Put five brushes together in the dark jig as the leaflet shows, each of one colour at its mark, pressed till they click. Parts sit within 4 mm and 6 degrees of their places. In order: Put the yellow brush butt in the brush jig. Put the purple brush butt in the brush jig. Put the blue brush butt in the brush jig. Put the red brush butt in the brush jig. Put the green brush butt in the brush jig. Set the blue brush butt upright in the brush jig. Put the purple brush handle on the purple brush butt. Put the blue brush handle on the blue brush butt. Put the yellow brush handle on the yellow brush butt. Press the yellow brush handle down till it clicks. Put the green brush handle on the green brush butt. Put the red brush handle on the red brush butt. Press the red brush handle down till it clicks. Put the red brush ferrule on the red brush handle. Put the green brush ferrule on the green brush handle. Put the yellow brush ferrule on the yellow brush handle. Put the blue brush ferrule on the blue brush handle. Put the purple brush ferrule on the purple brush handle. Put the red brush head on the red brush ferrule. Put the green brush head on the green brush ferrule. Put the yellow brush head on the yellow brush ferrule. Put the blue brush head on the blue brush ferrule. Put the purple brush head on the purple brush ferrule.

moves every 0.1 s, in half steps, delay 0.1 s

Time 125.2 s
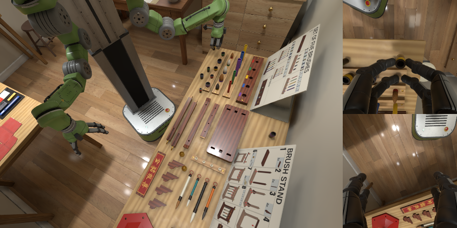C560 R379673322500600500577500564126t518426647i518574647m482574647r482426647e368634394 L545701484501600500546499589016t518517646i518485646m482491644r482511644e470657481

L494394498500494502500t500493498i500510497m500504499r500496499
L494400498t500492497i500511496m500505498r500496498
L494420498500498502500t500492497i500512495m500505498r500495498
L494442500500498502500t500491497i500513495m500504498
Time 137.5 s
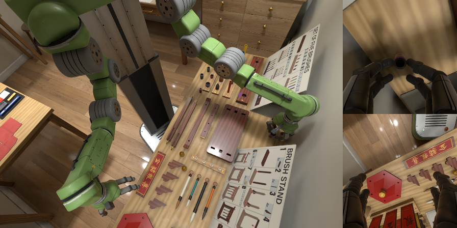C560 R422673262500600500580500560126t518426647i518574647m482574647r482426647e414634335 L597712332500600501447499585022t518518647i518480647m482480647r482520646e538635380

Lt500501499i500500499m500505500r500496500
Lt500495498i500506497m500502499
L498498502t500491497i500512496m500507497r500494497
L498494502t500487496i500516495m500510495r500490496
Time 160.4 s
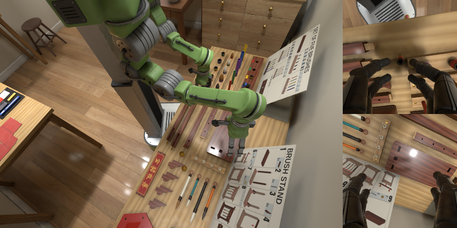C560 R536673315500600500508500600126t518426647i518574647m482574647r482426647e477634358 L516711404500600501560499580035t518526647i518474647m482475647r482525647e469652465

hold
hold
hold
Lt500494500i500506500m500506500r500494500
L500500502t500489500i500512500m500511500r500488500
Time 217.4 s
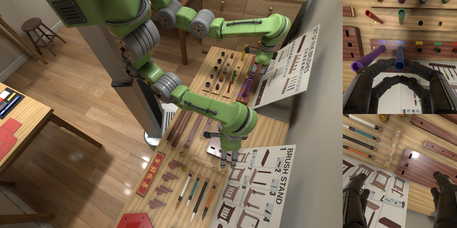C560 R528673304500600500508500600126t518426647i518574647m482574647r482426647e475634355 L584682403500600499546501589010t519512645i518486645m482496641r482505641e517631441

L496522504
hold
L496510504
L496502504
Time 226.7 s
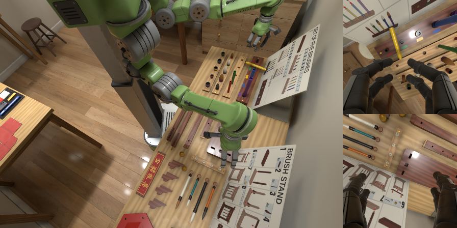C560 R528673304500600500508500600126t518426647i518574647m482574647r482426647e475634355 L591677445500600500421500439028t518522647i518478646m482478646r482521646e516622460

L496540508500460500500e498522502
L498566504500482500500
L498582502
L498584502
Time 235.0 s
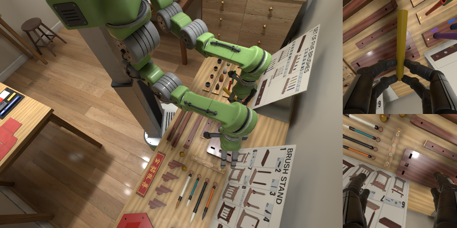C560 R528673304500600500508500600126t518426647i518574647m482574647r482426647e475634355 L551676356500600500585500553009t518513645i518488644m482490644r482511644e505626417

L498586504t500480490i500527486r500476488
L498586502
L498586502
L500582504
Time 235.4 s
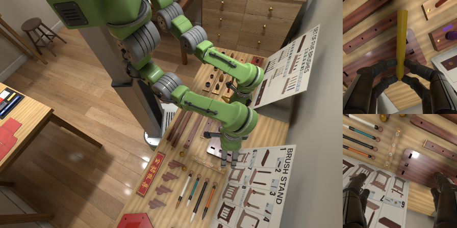C560 R528673304500600500508500600126t518426647i518574647m482574647r482426647e475634355 L551695356499600500585500553009t518513645i518488644m482489644r482511644e505633418

L500568504
L500548504
L498526504
L498508502
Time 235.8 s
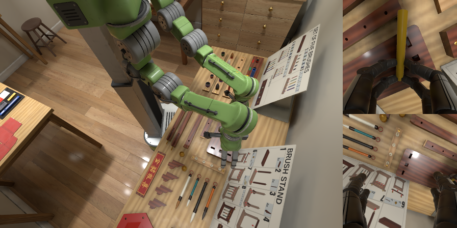C560 R528673304500600500508500600126t518426647i518574647m482574647r482426647e475634355 L551709356499600500585500553009t518513645i518488644m482489644r482510644e505637417

hold
hold
Lt500484493i500521490m500518492r500482491
L498496502t500495498i500507498m500506498r500493498
Lt500501500i500499500m500499500r500501500
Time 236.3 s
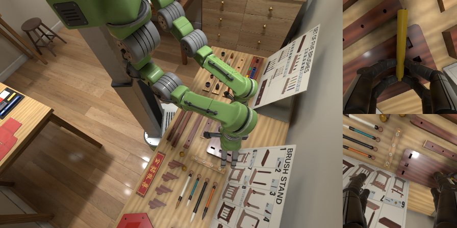C560 R528673304500600500508500600126t518426647i518574647m482574647r482426647e475634355 L551710356500600500585500553010t518513645i518488644m482489644r482511644e505637417

Lt500501500i500499500r500501500
Lt500502500i500499500m500499500r500502500
Lt500502500i500498500m500498500r500502500
L494498506494500496500t500503500i500497500m500497500r500503500
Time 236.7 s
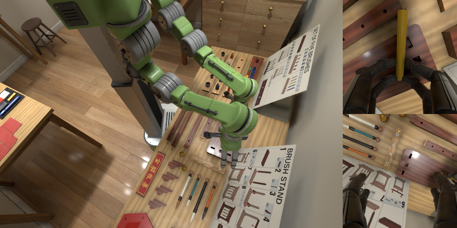C560 R528673304500600500508500600126t518426647i518574647m482574647r482426647e475634355 L551710356500600500585500553014t518516646i518486645m482487645r482513645e505637418

L491496515487500491500
L485496525479500487500t500502500i500497500m500496500r500505500
L482494531473500483500i500497501m500496501r500504501
L480496533469500482500t500502501i500497501m500496501r500504501
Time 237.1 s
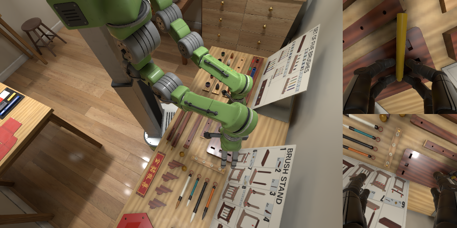C560 R528673304500600500508500600126t518426647i518574647m482574647r482426647e475634355 L550710358505600492585500553020t518519646i518483645m482484645r482516645e500645425

L480496533469502480500i500497501m500496502r500503501
L480496533469502480500t500502501m500497501r500503501
L480496533469500482500i500498501
L480498533467500482500
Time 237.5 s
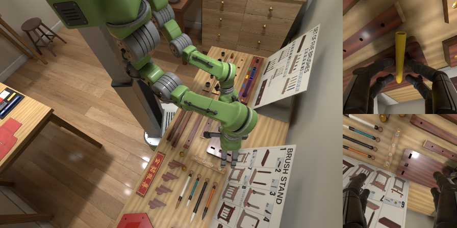C560 R528673304500600500508500600126t518426647i518574647m482574647r482426647e475634355 L546708364518594470585500553025t518521646i518480646m482480646r482520646e487658442

L480498533467502480500
L480498533469502480500
L482498531471500482500
L483500527475500483500
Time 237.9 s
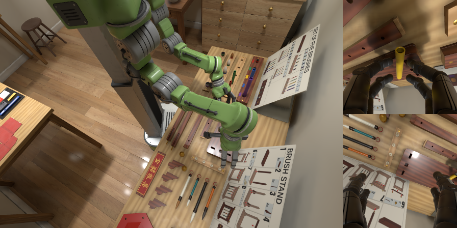C560 R528673304500600500508500600126t518426647i518574647m482574647r482426647e475634355 L543707369530582451585500552026t518521647i518479647m482479646r482521647e475666459

L487500521479500487500
L493500512488500493500
hold
hold
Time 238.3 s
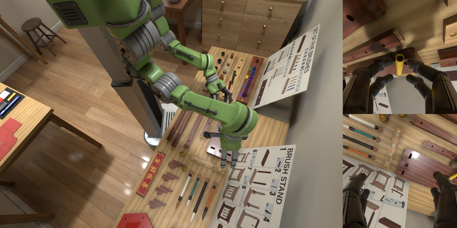C560 R528673304500600500508500600126t518426647i518574647m482574647r482426647e475634355 L541707373536571440585500552026t518521647i518479647m482479646r482521647e467668468

hold
L496502500
L496504500
hold
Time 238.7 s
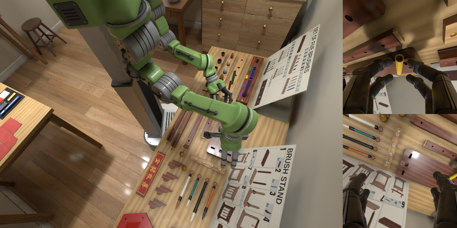C560 R528673304500600500508500600126t518426647i518574647m482574647r482426647e475634355 L541707373537571440585500552027t518521647i518479647m482479646r482521647e467668469

Lt501500500
hold
hold
Lt500495500i500511500
Lt500483500
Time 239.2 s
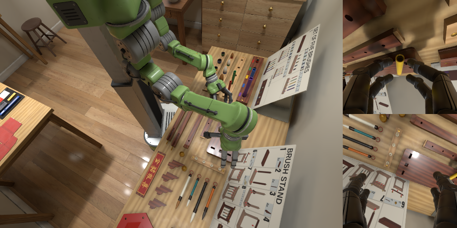C560 R528673304500600500508500600126t518426647i518574647m482574647r482426647e475634355 L541707373537571440585500552027t518521647i518479647m482479646r482521647e467668469

Li500510499
L496504502i500505499
Li500510497
Li500514496
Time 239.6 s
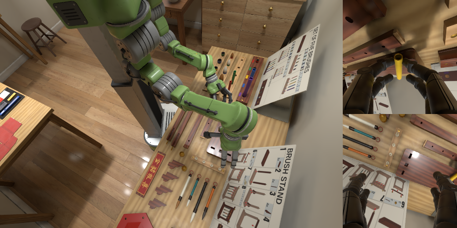C560 R528673304500600500508500600126t518426647i518574647m482574647r482426647e475634355 L541708373537571440585500552012t518510648i518483648m482479646r482521647e467668469

hold
hold
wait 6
L498498500
L498482502500498502500
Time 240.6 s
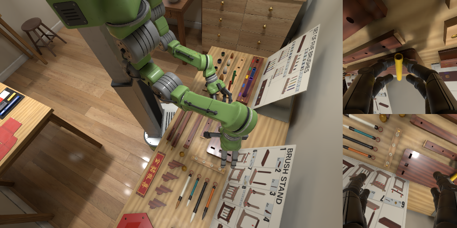C560 R528673304500600500508500600126t518426647i518574647m482574647r482426647e475634355 L540708373537571440585500552011t518511649i518484649m482479646r482521647e467668469

L500464504498494504500
L501448510493482510500
L499442516487470521500
L497442520481460527500
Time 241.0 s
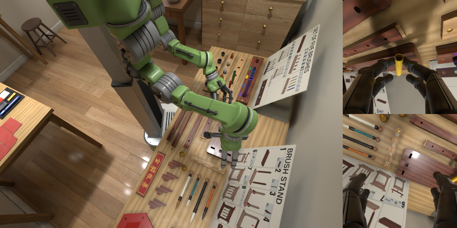C560 R528673304500600500508500600126t518426647i518574647m482574647r482426647e475634355 L541702374537571441582504557011t518511649i518484649m482479646r482521647e467667469

L497444524482456529500
L495446524482456529500
L495444524480456529500
L495446524480454529500
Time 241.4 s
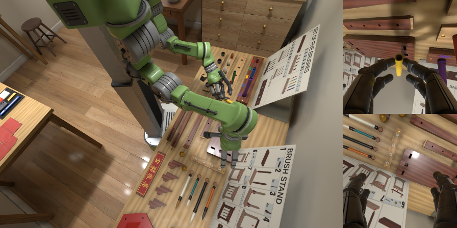C560 R528673304500600500508500600126t518426647i518574647m482574647r482426647e475634355 L540690378541571443559527576011t518511649i518484649m482479646r482521647e466665470

L493446524480454529500
L493446524479456527500
L491448525477456527500
L491448525477454527500
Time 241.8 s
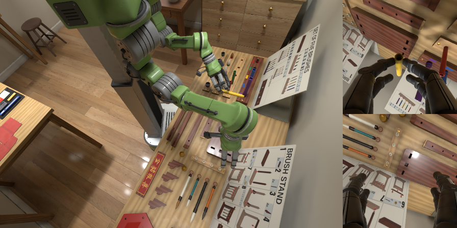C560 R528673304500600500508500600126t518426647i518574647m482574647r482426647e475634355 L539679383544572446525548584011t518511649i518484649m482479646r482521647e465663471

L491448525477454527500
L493450526477456527500
L498458528477456527500
L514474531475454525500
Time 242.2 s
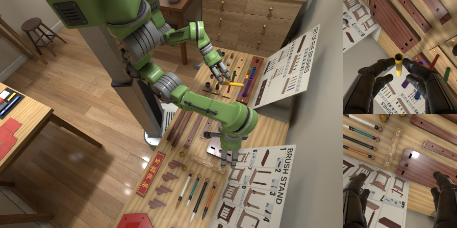C560 R528673304500600500508500600126t518426647i518574647m482574647r482426647e475634355 L538669388547572449487563577011t518511649i518484649m482479646r482521647e464660472

L530490534475454525500
L542500536475454523500
L544504536475456523500
L542506536475456523500
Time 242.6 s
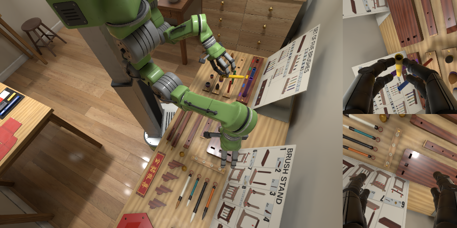C560 R528673304500600500508500600126t518426647i518574647m482574647r482426647e475634355 L544666395550572452453569555011t518511649i518484649m482479646r482521647e464658472

L540504538475454523500
L540504536475454521500
L540504534473454522500
L540504534473454520500
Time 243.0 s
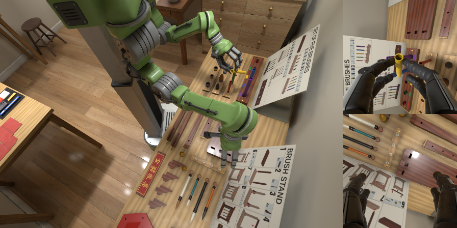C560 R528673304500600500508500600126t518426647i518574647m482574647r482426647e475634355 L553667402552573455428566523011t518511649i518484649m482479646r482521647e465657471

L540502534473454520500
L540502532473456520500
L540502530471456520500
L540504530471454520500e514502493
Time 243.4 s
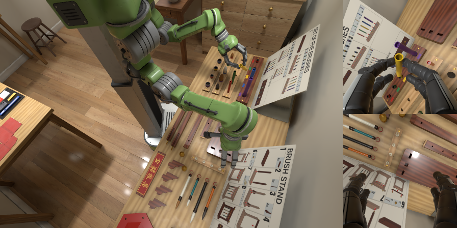C560 R528673304500600500508500600126t518426647i518574647m482574647r482426647e475634355 L562668409555572458418555486011t518511649i518484649m482479646r482521647e467656470

L538502530471454518500e516502493
L540500528471454518500e520500493
L540500528471454518500
L541502526471456518500
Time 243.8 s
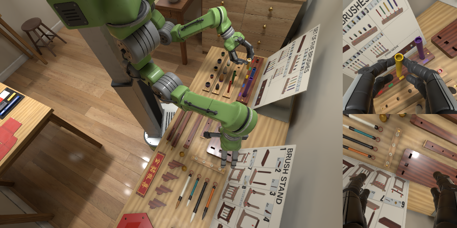C560 R528673304500600500508500600126t518426647i518574647m482574647r482426647e475634355 L570669414558572462422536450011t518511649i518484649m482479646r482521647e470656468

L541502526471456518500
L541500526471456516500
L537504524471458514500
L529524518477468511500
